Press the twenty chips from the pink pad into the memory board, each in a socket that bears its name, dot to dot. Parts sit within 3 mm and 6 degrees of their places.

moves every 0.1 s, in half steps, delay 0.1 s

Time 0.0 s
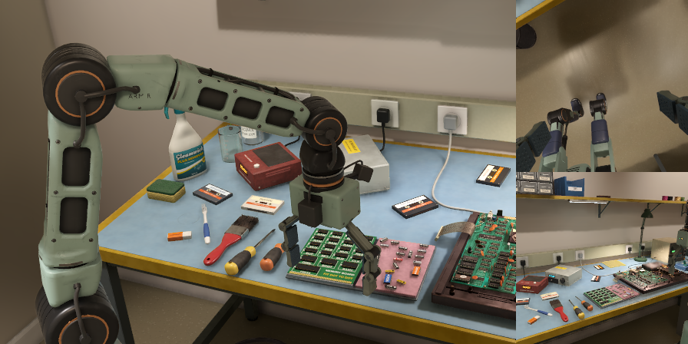C528 R508687492501600500578499437138e429584469

hold
B504499500
B515496500
B530493500
B543490500
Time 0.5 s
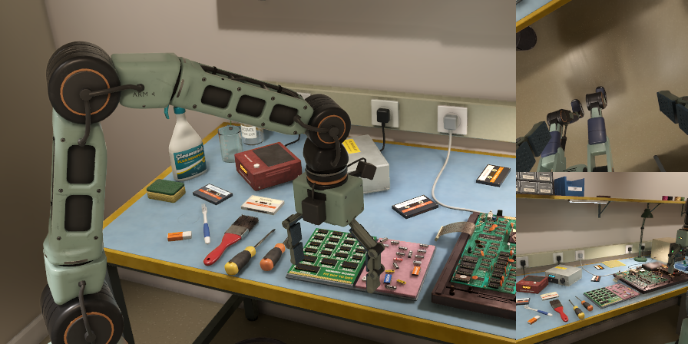C528 R511686494501600500578499437138e431584470

B552488500
B555487500
B554487500
B548489500
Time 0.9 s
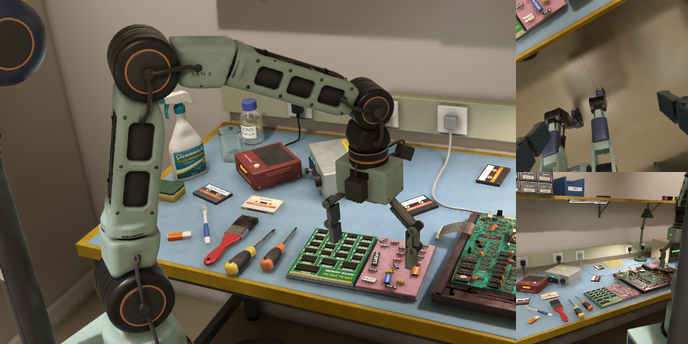C528 R530687509501600500578499437138e449584484

B540491500
B527494500
B512497500
hold
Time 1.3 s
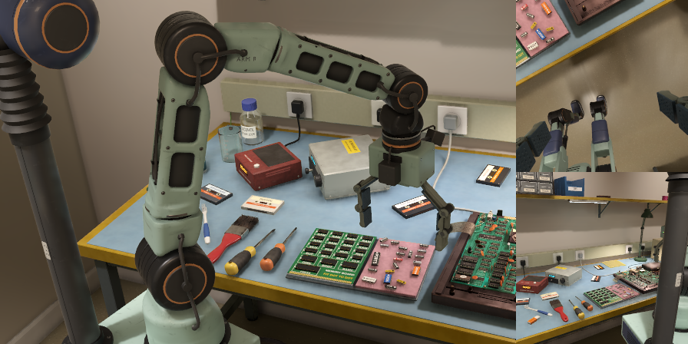C528 R543687519500600500578500437138e463584495

hold
hold
hold
hold
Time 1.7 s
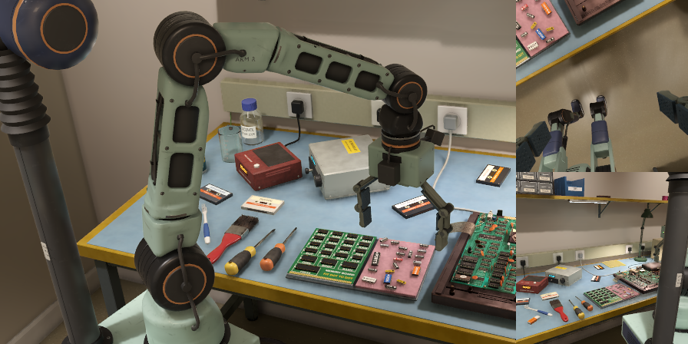C528 R542687519501600500578499437138e463584495

R494500512
R490500526
R484500544
R477500557
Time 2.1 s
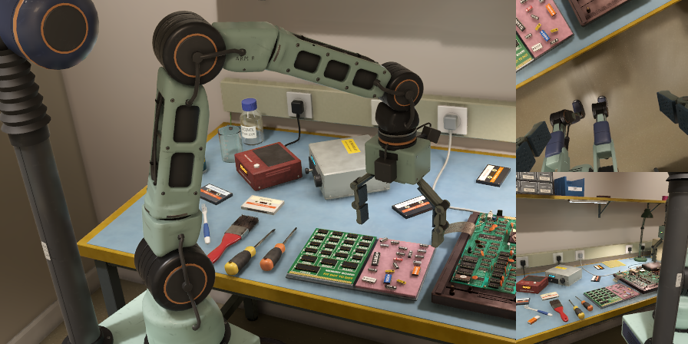C528 R541687523501600500578499437138e463584496

R473500568
R470500575
R469500579
R467500577
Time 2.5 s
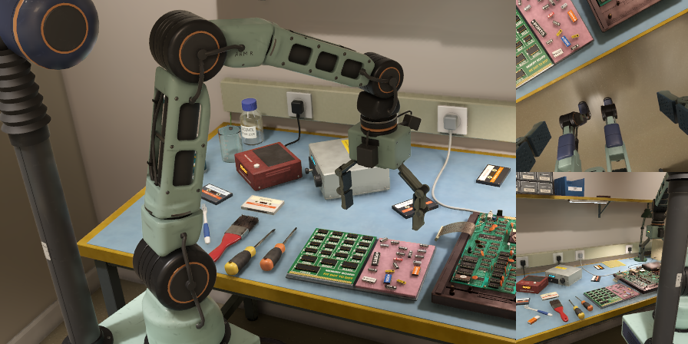C528 R535687538501600500578499437138e463585498

R471500572
R476500563
R480500549
R487500531
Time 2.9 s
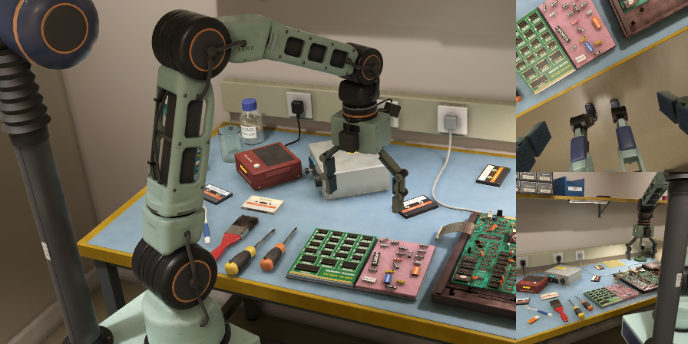C528 R529687553501600500578499437138e464585502

R494500515
hold
hold
hold
hold
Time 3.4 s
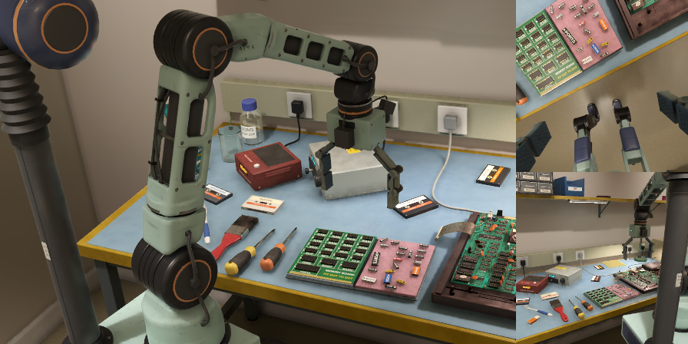C528 R528687556501600500578499437138e464586504

R507512505500496500460
R516524510500492500460
R528542519500490500460
R536554525500490500460
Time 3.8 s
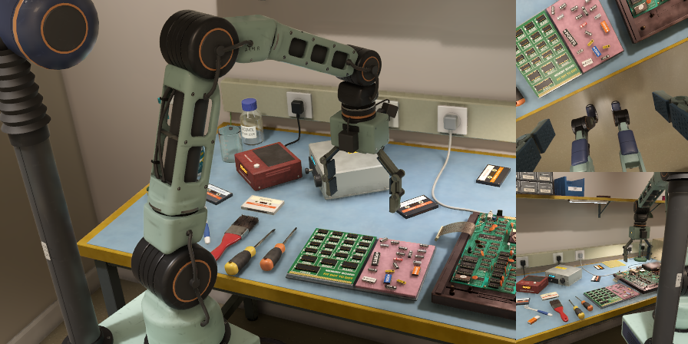C528 R530690558501600500580500440124e466586505

R542566530500488500460
R548572534500488500460
R550574534502490499460
R550574534502490499460
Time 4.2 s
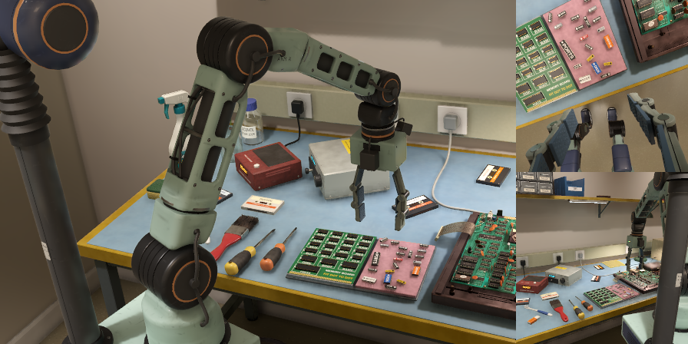C528 R540705565500600500585500448067e478593514

R549574532502490499466
R548572534500490497500
R550572534500488497500
R548572534502488499500
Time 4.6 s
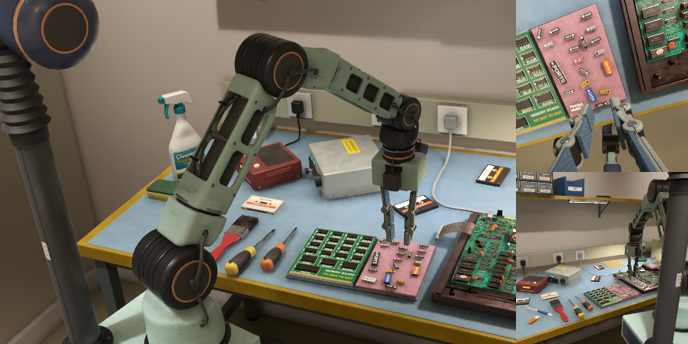C528 R551721572500600499589500454026e491604524

R541568529502490499500
R530558522502490499500
R520544515502490499500
R511530507502492499500
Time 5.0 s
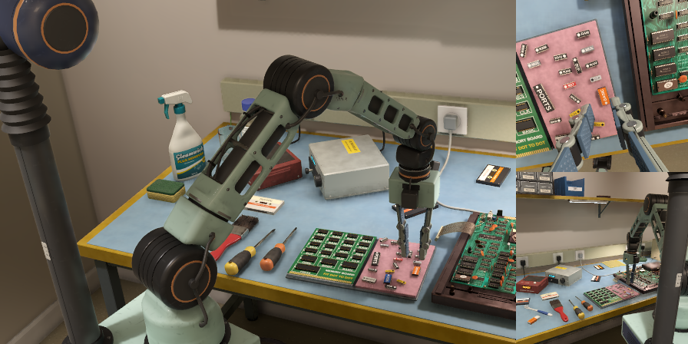C528 R559736578500600500593500462026e501617531

R504514502
hold
hold
hold
hold
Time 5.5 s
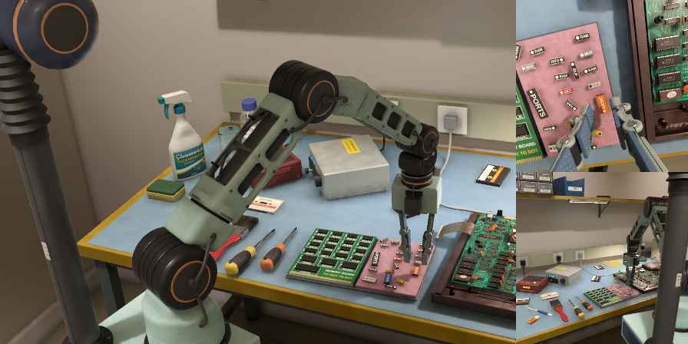C528 R560738578500600500593500464026e503619532

R499510498
R499520496
R499524496
R500524497
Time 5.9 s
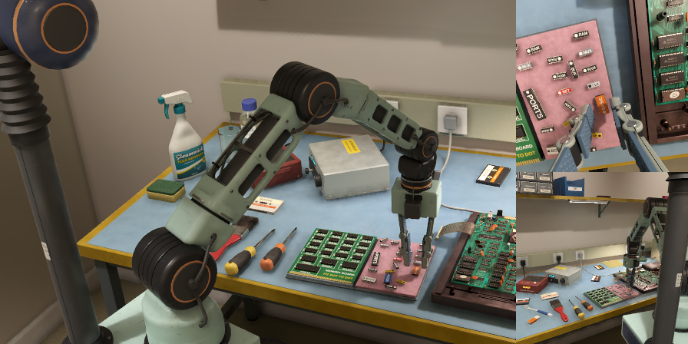C528 R560741578500600500593500464026e504620532

R500522500
R500516500
hold
R500502500
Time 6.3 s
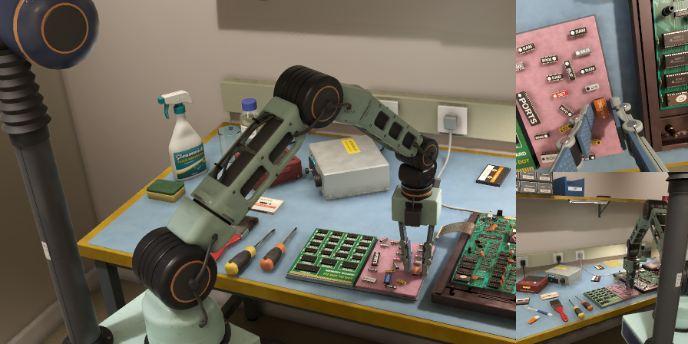C528 R560745578500600500593500464026e505622533

R500500500500500500474
hold
hold
hold
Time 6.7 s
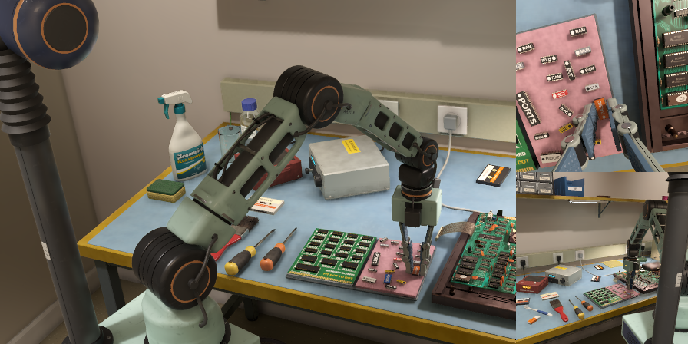C528 R559745578500600500593500464015e505622533

hold
hold
hold
hold
R500486500
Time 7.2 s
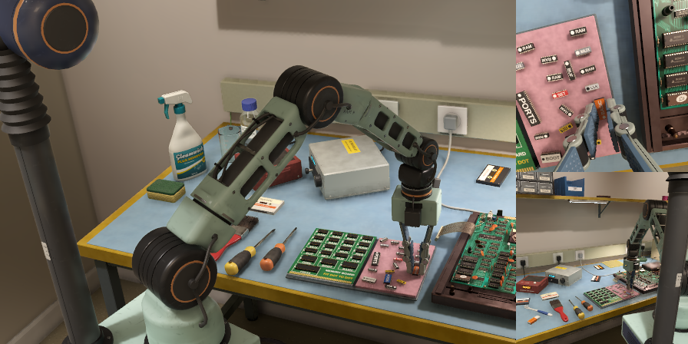C528 R559745578500600500593500464013e505622533

R500474500500508500500
R500478500500542500500
R500492500500580500500
R498500501497598500500
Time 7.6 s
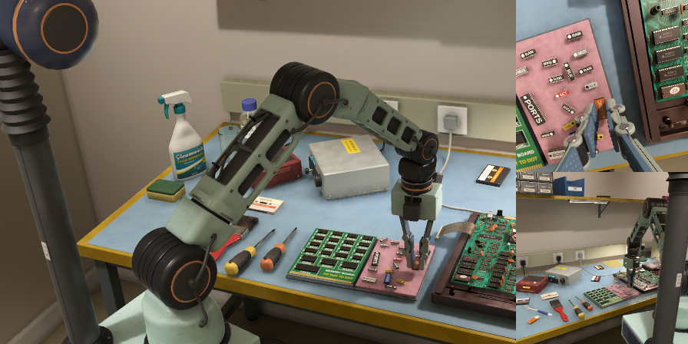C528 R560741577501600500588500452013e503620533

R498498501497596500500
R488490504499572498500
R473484508500550500500
R454488513500540500500
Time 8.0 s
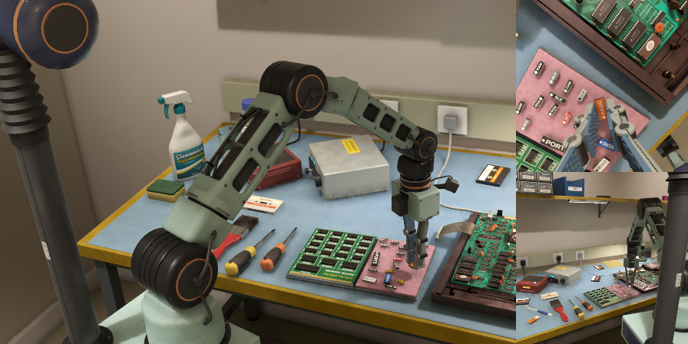C528 R558740578501600499539499408013e498620538

R440496518500540500500
R426500523500540500500
R419498524498538501500
R418500525498538501500
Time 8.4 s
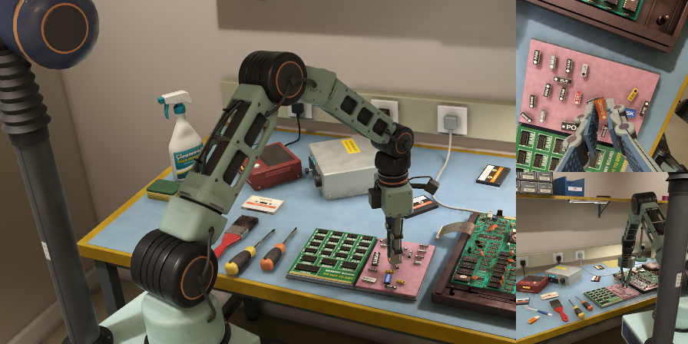C528 R546739582501600500509500400013e489615541

R420502525500538500500
R432506521500538500500
R446510515498538501500
R465516510498534501500
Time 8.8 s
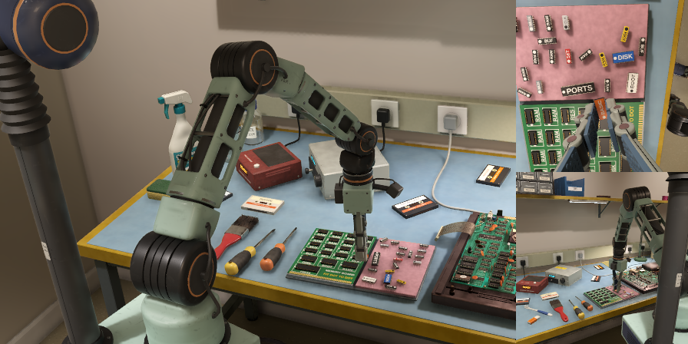C528 R529739587501600500480500402013e478611545

R482516507500526500500
R494510502500516500500
hold
R500500500
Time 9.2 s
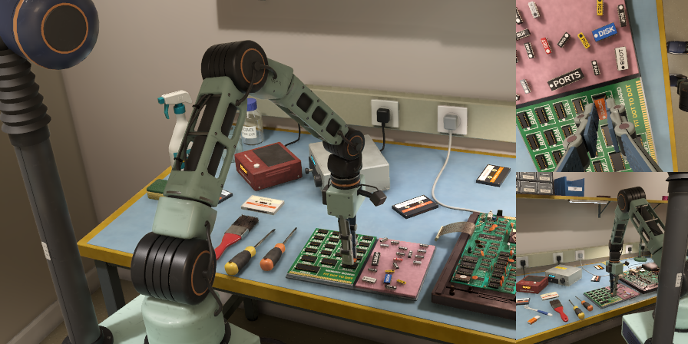C528 R524742589500600499460499408013e474612548

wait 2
R500502500
R498504501
R498506501
R498506501
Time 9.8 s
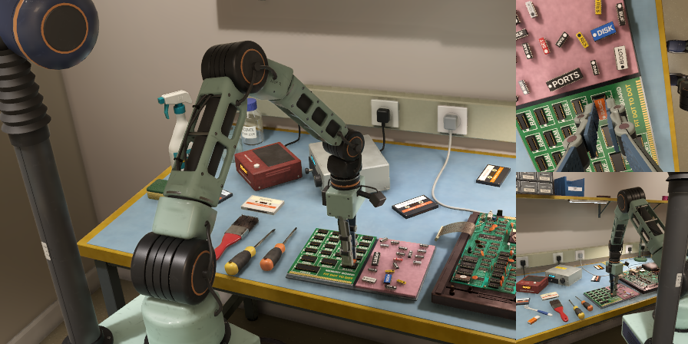C528 R523743589500600499460499408013e474612548

R500508500
R500514500
R500524500
R500534500
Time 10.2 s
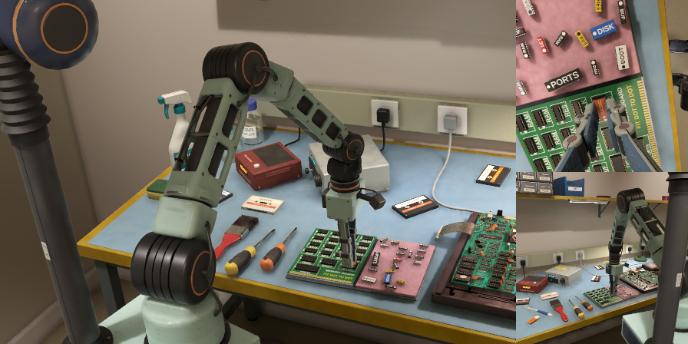C528 R523744589500600499460499408013e475613549

R500538500
R500540500
R500526500
R500510500
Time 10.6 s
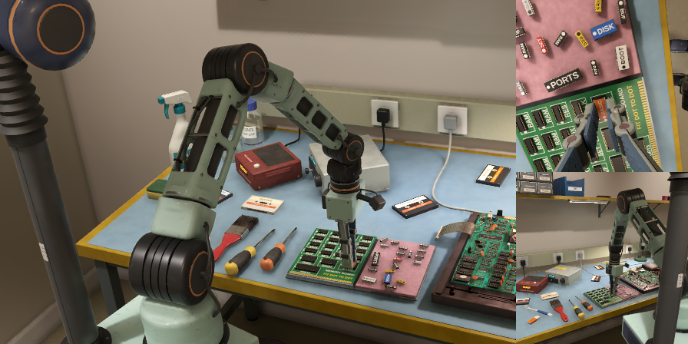C528 R523745589500600500460500408014e475614549

R500502500
R500496500
R500494500
hold
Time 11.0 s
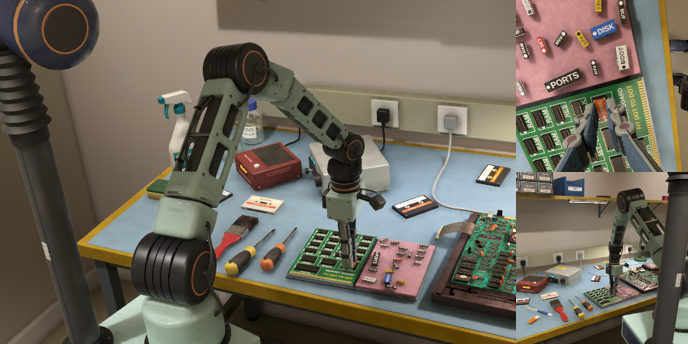C528 R523745589500600499460499408014e475613549

hold
R500494500500498500510
R500494500500498500509
R500494500500500500500
hold
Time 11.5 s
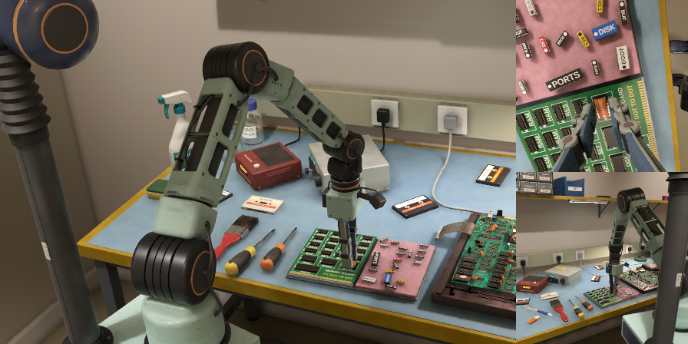C528 R523744589500600499461500408023e475613549

R500496500
R499486498
R502480493
R510478484500504500500
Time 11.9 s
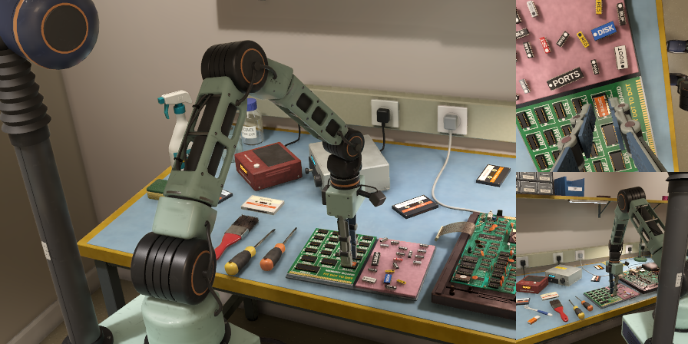C528 R523742589500600499460499408023e474612548

R521482468500506500503
R530490451500506500500
R531502447500506500500
R530510451500506500500
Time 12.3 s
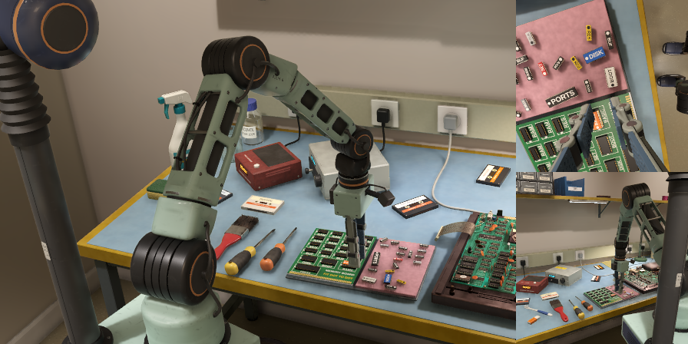C528 R528739581500600499457500410026e476609544

R523512461500504500500
R514514476500504500500
R507512489500504500500
hold
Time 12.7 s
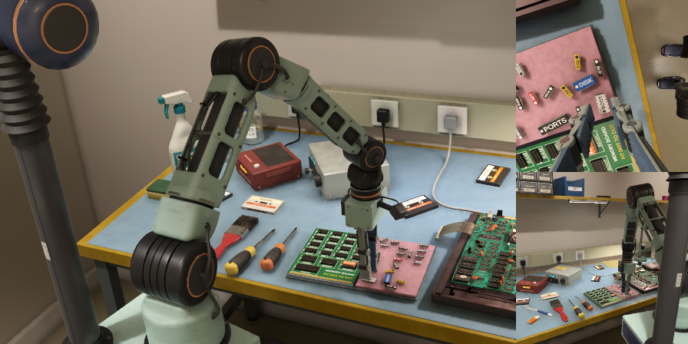C528 R533741574500600500454500411026e480609541

hold
hold
R500508500
R500516500
R500518500
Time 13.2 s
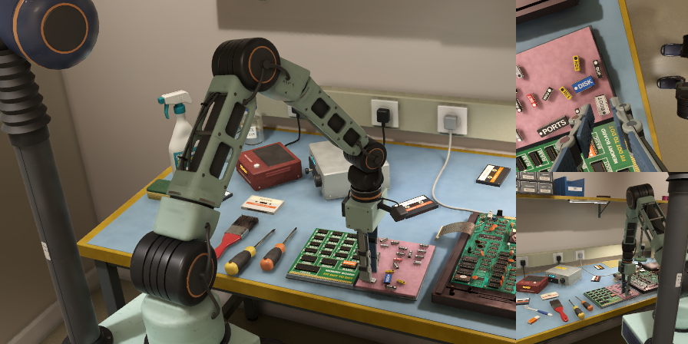C528 R533742573500600500453500412026e480609542

R502514499
R502508499
hold
hold
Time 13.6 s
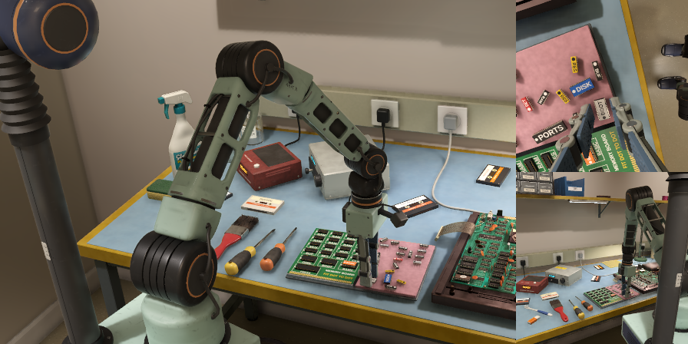C528 R533745573500600500453500412026e481611543

R500500500500500500474
hold
hold
hold
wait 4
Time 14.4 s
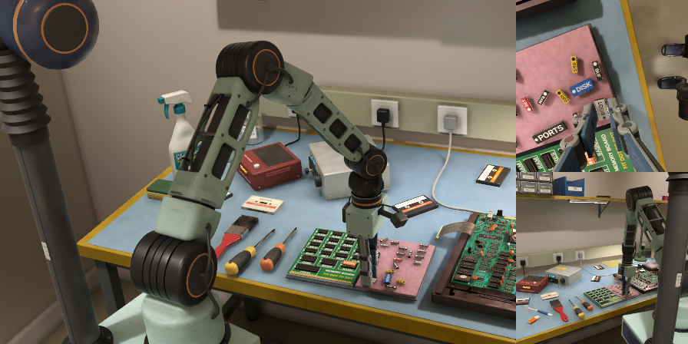C528 R533745573500600500453500412015e481611543

hold
hold
hold
hold
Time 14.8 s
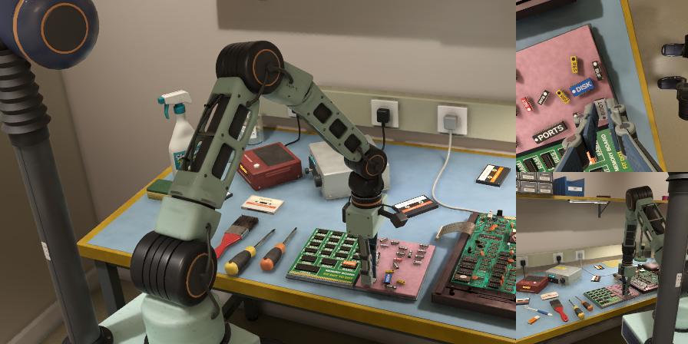C528 R533745573500600500453500412014e481611543

R500486500
R498472501
R490468510500498500500
R478476520
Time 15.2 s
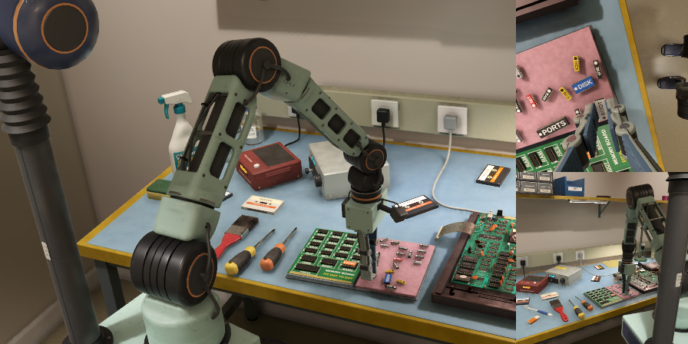C528 R533741574500600500453500412014e480609542

R465486536497496500500
R452496549499494498500
R443502556500494500500
R438502560501496502500
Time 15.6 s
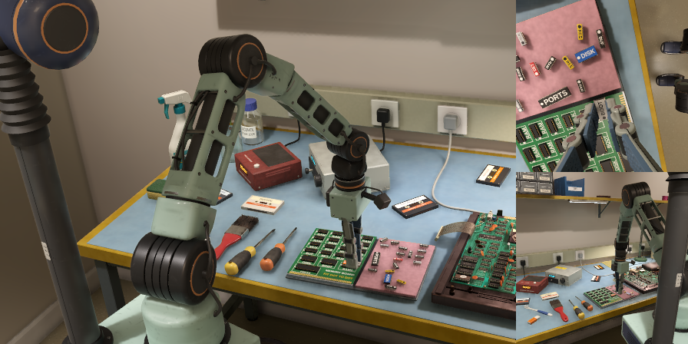C528 R524739582501600499456499410014e474608544

R446506554501496502500
R457512542500496500500
R473516527500496500500
R486516514501496502500
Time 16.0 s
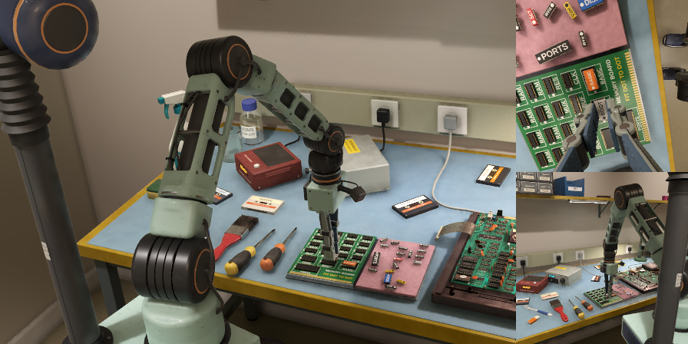C528 R513741593500600499459499409014e468610548

hold
R500502500
hold
hold
R503504500
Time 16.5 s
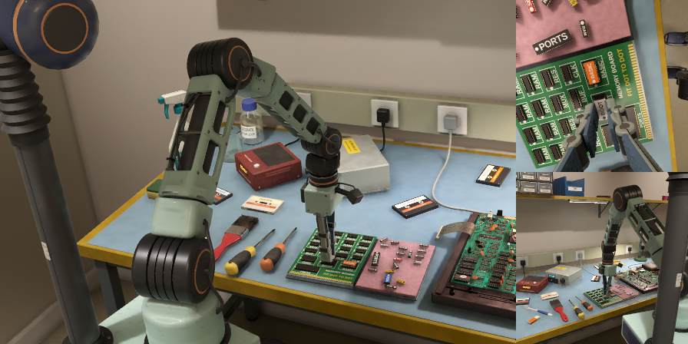C528 R512742594500600500460499408014e468611549

R503510500
R500512500
R500514500
R500522500
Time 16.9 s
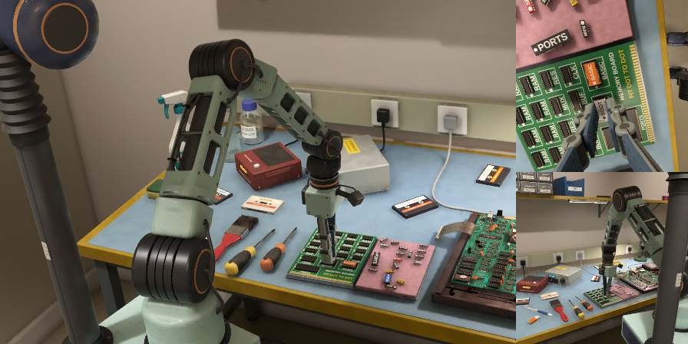C528 R512744594499600499460499408014e469612550

R500534500
R500540500499500498500
R500540500
R500526500
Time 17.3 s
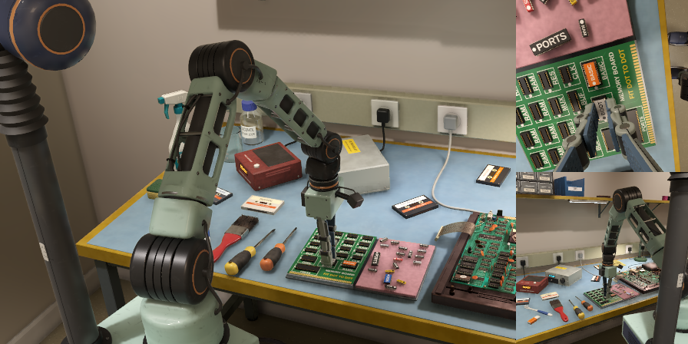C528 R512745594500600500460500408014e469612551

R500512500
R500502500
R500496500
R500494500
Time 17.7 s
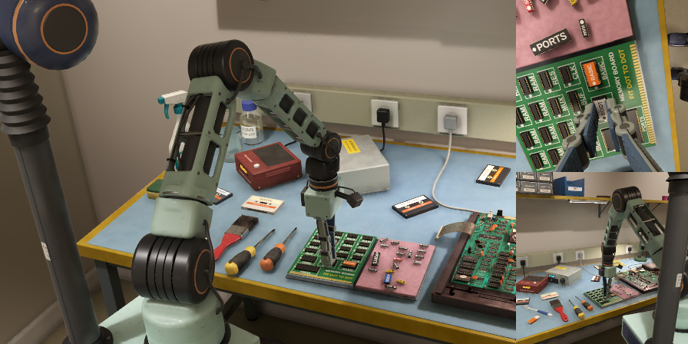C528 R512745594500600500460500408014e468612550

hold
hold
R500494500498500501510
R500494500498500501508
R500494500500500500500
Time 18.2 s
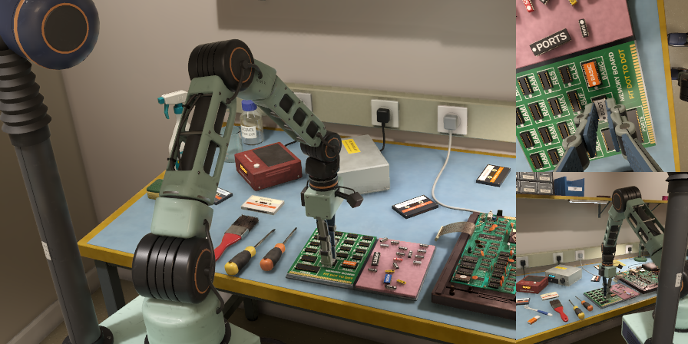C528 R512745594500600499460499408015e468612550

hold
R500496500
R500488500
R500484500500482500500
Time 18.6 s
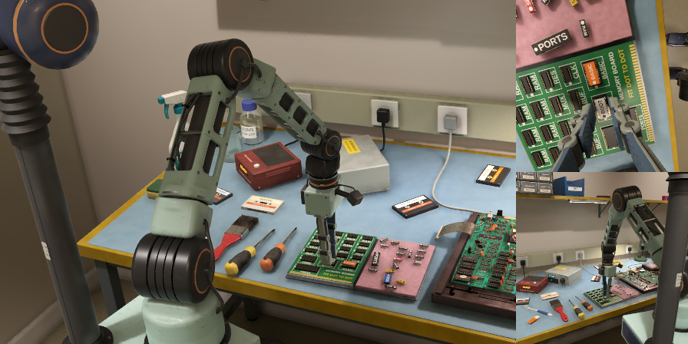C528 R512743594500600499460499408022e468611550

R499492498500448500500
R499498498500426500506
R500500500500420500500
R509494498500428500500
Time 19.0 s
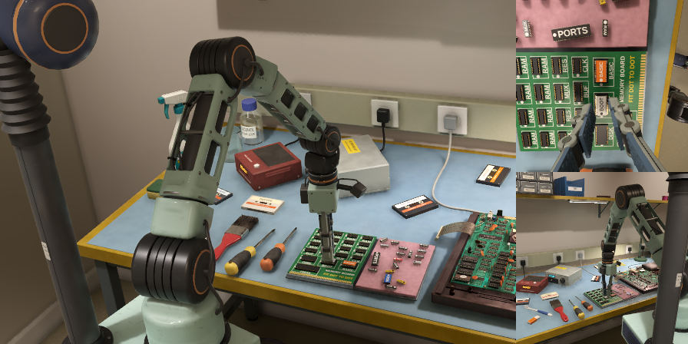C528 R512741594501600499492499400022e470610547

R520484497501444502500
R539482494501456502500
R559490491500462500500
R575500488500462500500
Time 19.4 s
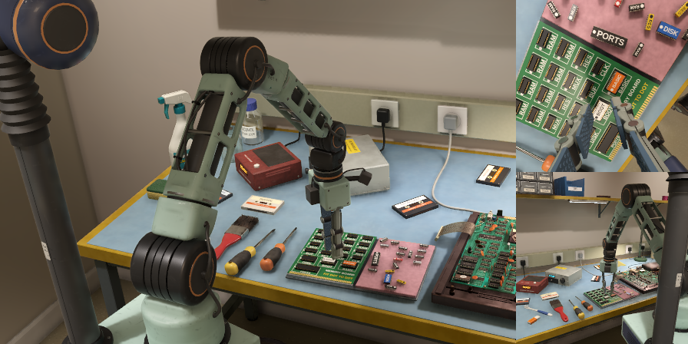C528 R517739593501600500537500407028e476608543

R584502486500462500500
R590500484500462500500
R591500486500462500500
R591502486500462500500
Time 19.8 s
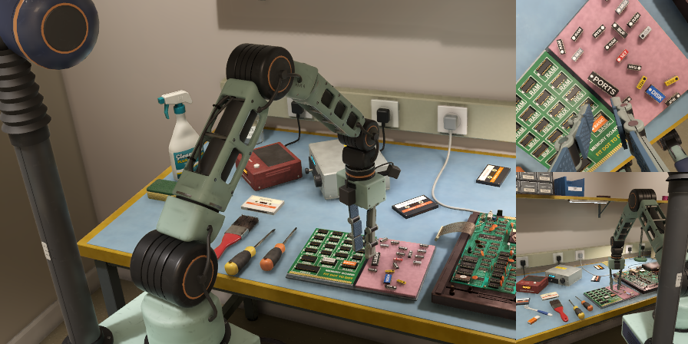C528 R535738590501600500562499422028e487613541

R591502486500460500500
R584504486502460499500
R568508489502462499500
R549512491502464499500
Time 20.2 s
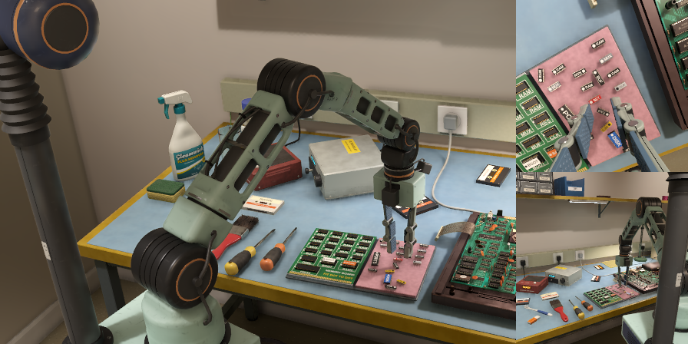C528 R554739587500600500583499444028e500621538

R527514496500470500500
R512510498500478500500
R503504500
hold
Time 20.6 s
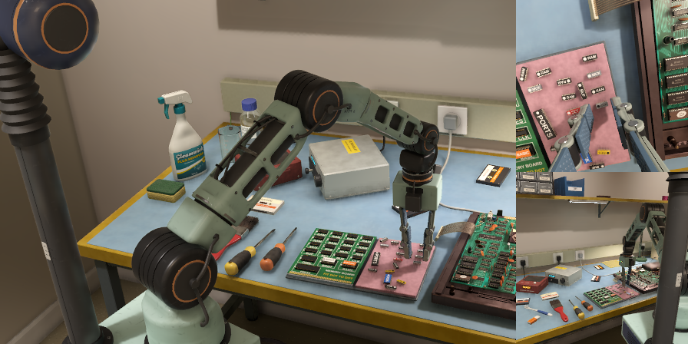C528 R562741586500600500593500464028e505626536

hold
R500500500
R500506500
R500512500
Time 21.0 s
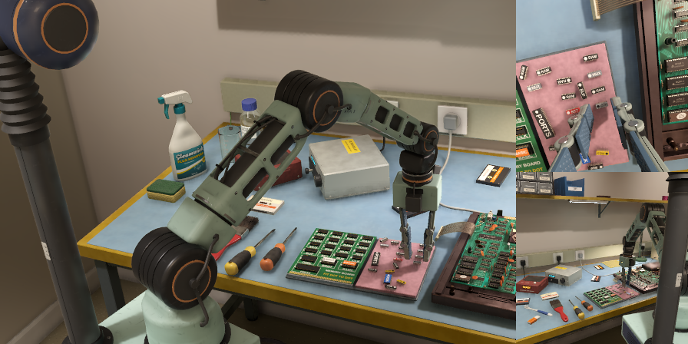C528 R562741586500600500594500465028e505626536

R500518500
R500516500
R500512500
hold
